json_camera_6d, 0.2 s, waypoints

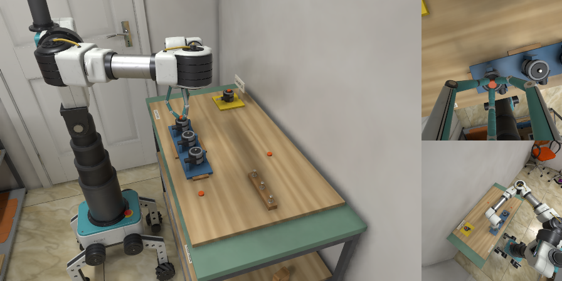R -122 -105 1301, 3 81 58, -46 53 -71, 15, tips 0 -12 199, 12 7 199, -13 8 199. Base. Camera 782, -3 -81 -59
{"arm": {"position": [-0.122, -0.105, 1.301], "rotation": [0.886, 0.248, -0.393, -0.463, 0.529, -0.711], "gripper": 0.015, "thumb": [0.000, -0.012, 0.199], "index": [0.012, 0.007, 0.199], "middle": [-0.013, 0.008, 0.199]}, "base": [0.000, 0.000, 0.000]}

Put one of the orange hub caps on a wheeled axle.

{"arm": {"position": [-0.122, -0.101, 1.303], "rotation": [0.886, 0.248, -0.392, -0.463, 0.529, -0.711], "gripper": 0.000, "thumb": [0.000, -0.006, 0.197], "index": [0.001, 0.002, 0.196], "middle": [-0.003, 0.003, 0.195]}, "base": [0.000, 0.000, 0.000]}
